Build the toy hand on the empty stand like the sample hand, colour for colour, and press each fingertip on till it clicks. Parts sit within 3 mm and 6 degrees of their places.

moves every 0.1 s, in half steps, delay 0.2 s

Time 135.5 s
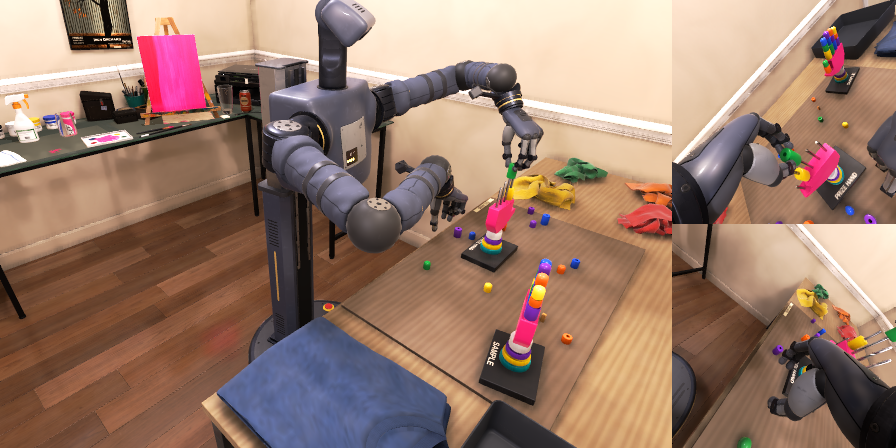C531 R572638490503600504565494575052t515513624i524580625m506580626r490540566l478539560e516589399 L613598492500600493455507589014t516468624i524439625m506438625r490458556l478458551e605564597

L498542500
L498546500
L500546500
L500538500
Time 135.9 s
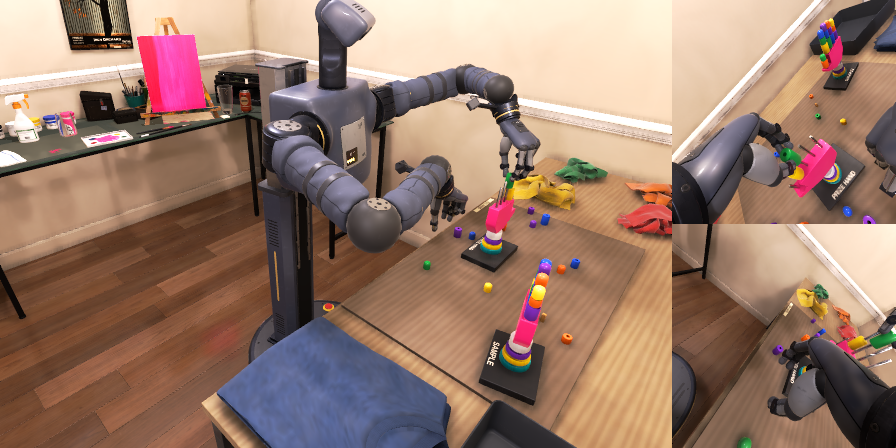C531 R572638490503600504565494575052t515513624i524580625m506580626r490540566l478539560e516589399 L613607492500600493455506589014t516468624i524439625m506438625r490458556l478458551e606568598

L498530500
L498516498
hold
L500500500
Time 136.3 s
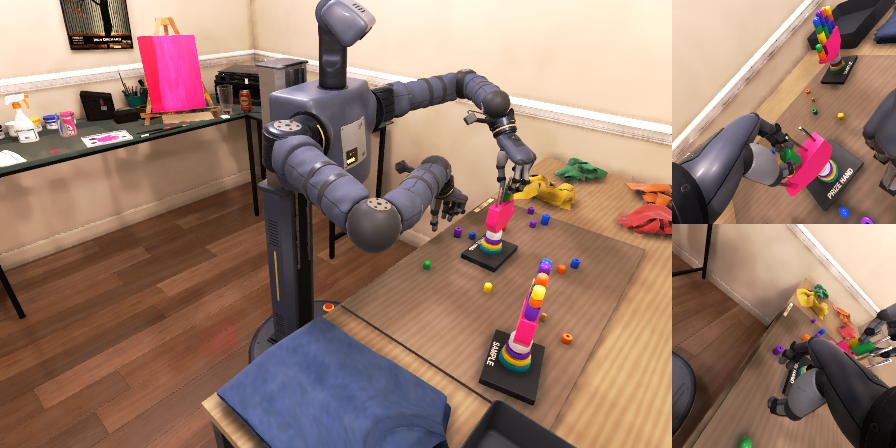C531 R572638490503600504565494575052t515513624i524580625m506580626r490540566l478539560e516589399 L613615492500600493455507589014t516468624i524439625m506438625r490458556l478458551e606571598

hold
hold
hold
Lm499509496r500499499
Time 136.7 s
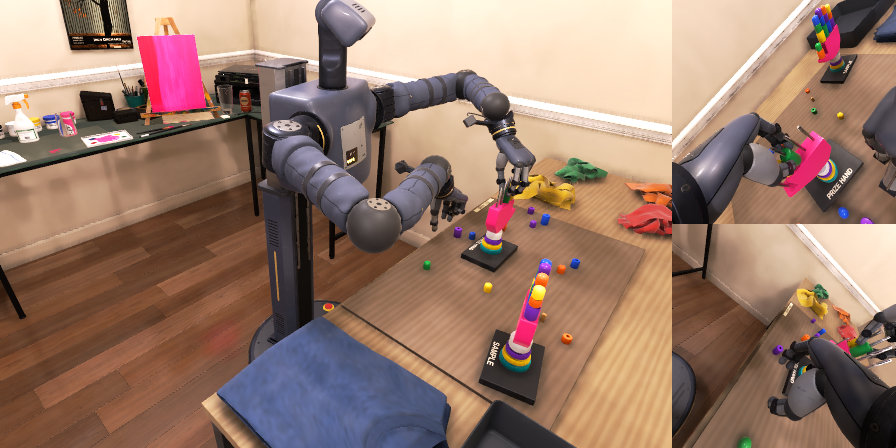C531 R572638490503600504565494575052t515513624i524580625m506580626r490540566l478539560e516589399 L613615492500600493455507589014t516468624i524439625m506438625r490458556l478458551e606571598

L500500502
hold
L500500500
hold
hold
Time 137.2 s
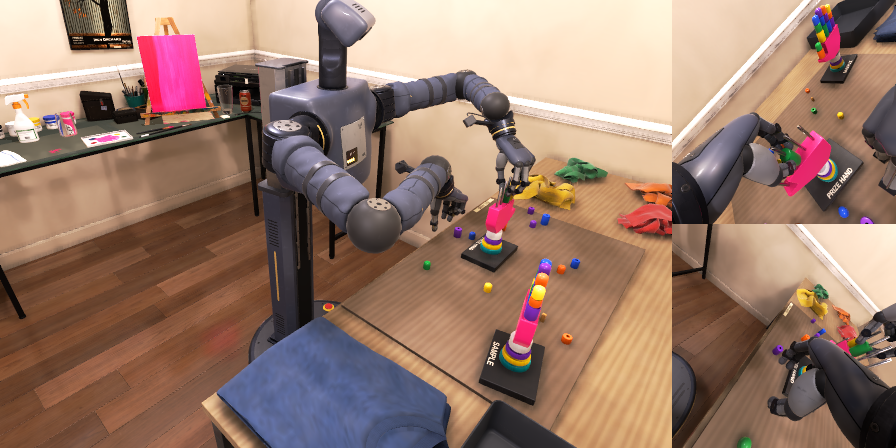C531 R572638490503600504565494575052t515513624i524580625m506580626r490540566l478539560e516589399 L613615492500600493455507589014t516468624i524439625m505439625r490457556l478458551e606571598

L500498500t500493498i499504499m500504499
Lt501500500i500500501m500501500
L500498500t500501500i500498500m500499500
L500494500t500502500i500497500m500497500e500492502
L502474502t500503499i500496499m500496499e497484504
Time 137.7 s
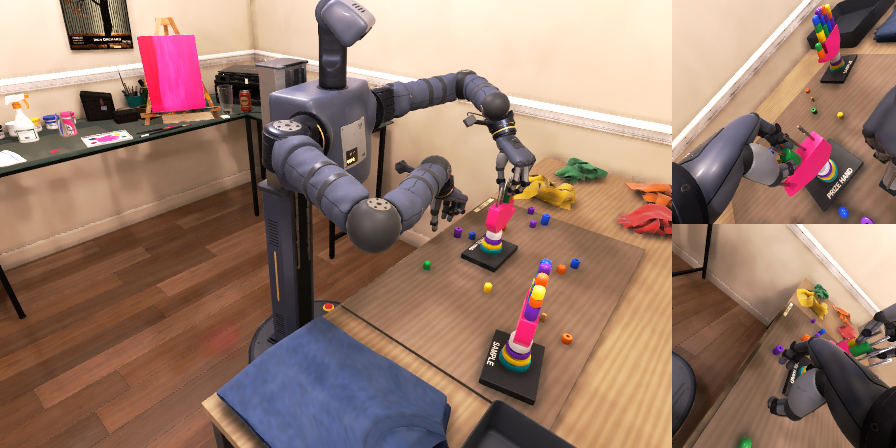C531 R572638490503600504565494575052t515513624i524580625m506580626r490540566l478539560e516589399 L613615492500600493455507589016t516470624i524438626m505438625r490457556l478458551e606571598

L507452505t500508500i500491500m500492500r500501502l500501501e495480505
L529446519500498500500t499515500i500484500m500485500r500503503l501503503
L554454538500496498500t499514500m500486500r500502506l500502505
L574482554500494498500m501491500r500501504
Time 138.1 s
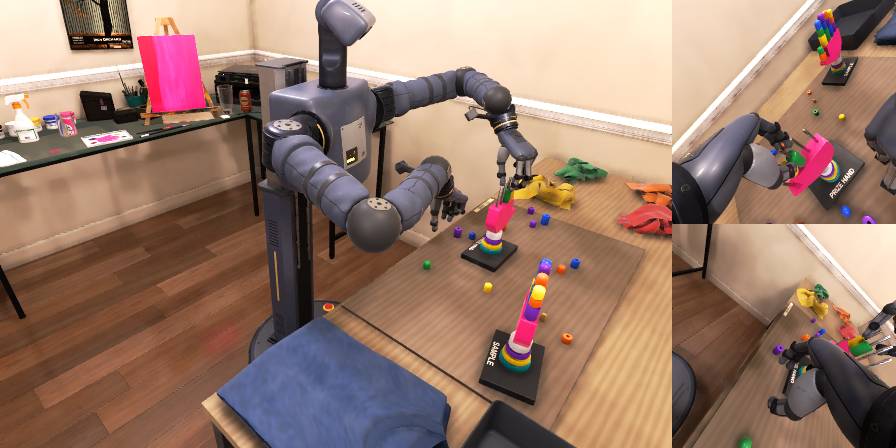C531 R572639490503600504565494575052t515513624i524580625m506580626r490540566l478539560e516589399 L614608493500600493455507589028t516475624i524431626m506432625r490458557l478459551e605568600

L585508560500492500500r500500503l500500502
L585532560502490500500r500500502l501500502
L579546555502492498500r500500502
L576554552502492498500r500500502e485514526
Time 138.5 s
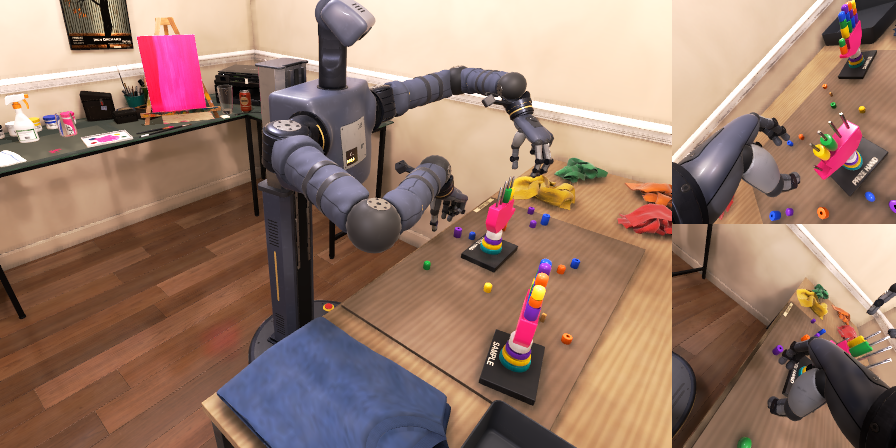C531 R572638490503600504565494575052t515513624i524580625m506580626r490540566l478539560e516589399 L631605505501600493450507587051t515487624i524420626m506420625r490459562l478461556e601571608

L574558554502490498500r500500502l500500502
L572562554500492498500r500500502
L570566551500492498500r500500502l500500502
L566568549500490498500
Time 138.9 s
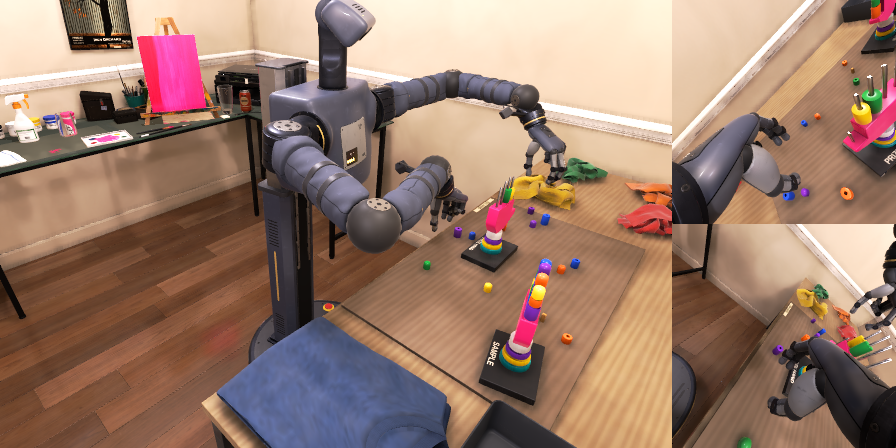C531 R572638490503600504565494575052t515513624i524580625m506580626r490540566l478539560e516589399 L648618517502600495445506583052t515487624i524420626m506420625r490460564l479461558e598575612

L563574546502490498500
L557582543502492498500
L547584533500494498500
L529572519500496500500e506514491
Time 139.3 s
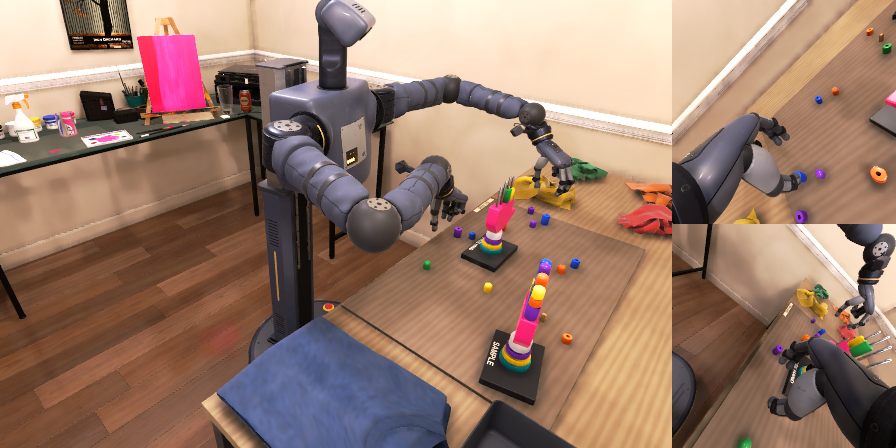C531 R572638490503600504565494575052t515513624i524580625m506580626r490540566l478539560e516589399 L663634528503600496440505580052t515487624i524420626m506420625r490460566l479461559e599580612

L512556510e506506491
L504532503500498498500e503508494
L500514500e500502500
Le500498500
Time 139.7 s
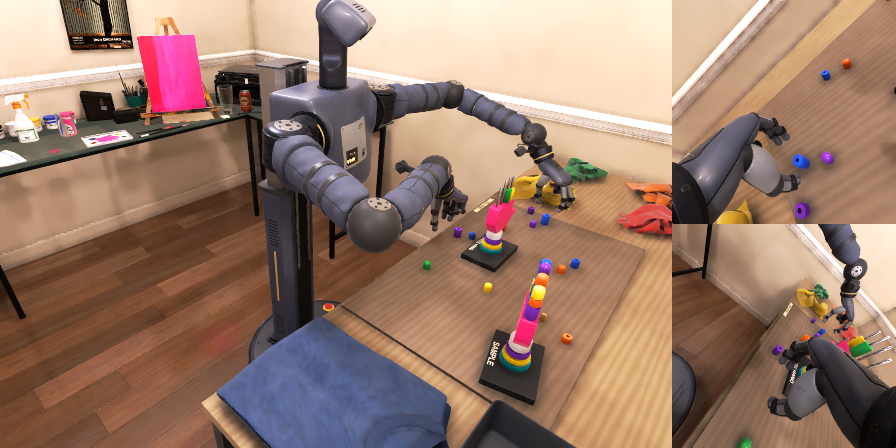C531 R572638490503600504565494575052t515513624i524580625m506580626r490540566l478539560e516588399 L668649532503600496438505578052t515487624i524420626m506420625r490459566l479461559e600583610

hold
hold
hold
L500518500t500491500i499509500m500508500
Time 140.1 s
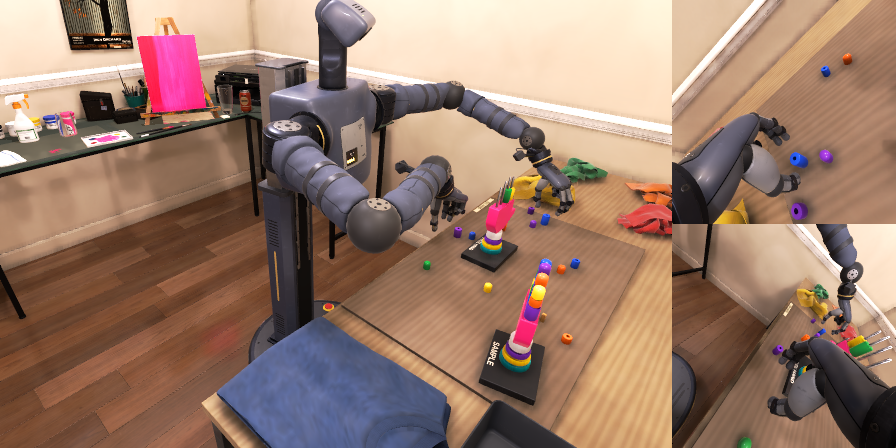C531 R572638490503600504565494575052t515513624i524580625m506580626r490540566l478539560e516589399 L668650532504600496437506578052t515487624i524420626m506420625r490460566l479461559e600582610

L500534498t500488500i499512500m500512500
L500534498t500488500i500513500m500512500
L500524500t500490500i500513500m500512500
L500512500t500491500i500506500m500505500
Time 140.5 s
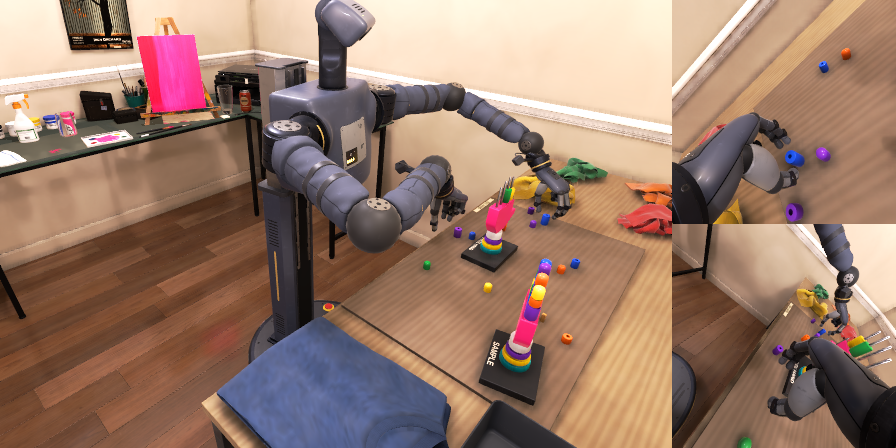C531 R572639490503600504565494575052t515513624i524580625m506580626r490540566l478539560e516589399 L668655532504600496437505578031t515477624i523431626m506431625r490460566l479461559e601584609

Lt500492500i500505499m500505500
Lt500500499i500503499m500502499
Lt501497498i499507498m500504498r500500498l500500498
L500498500t502491497i499509498m499506498r500500497l501500497
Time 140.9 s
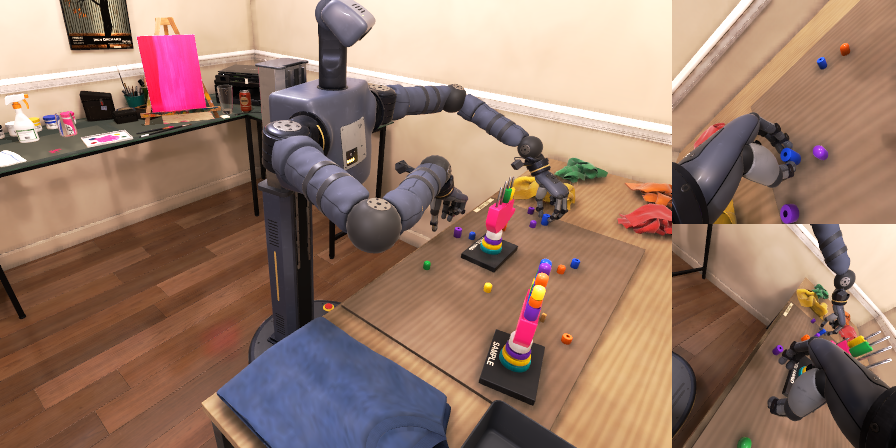C531 R572638490503600504565494575052t515513624i524580625m506580626r490540566l478539560e516589399 L668657532504600496437506578018t515470624i524438626m507437625r490460566l479461559e601585608

L500492500t502488497i499507498m499505498
L496474499500502502500t502488497m500505499r500500497l501499497
L492452497t502487497i498508498r500500497
L482430487500504500500l500500498
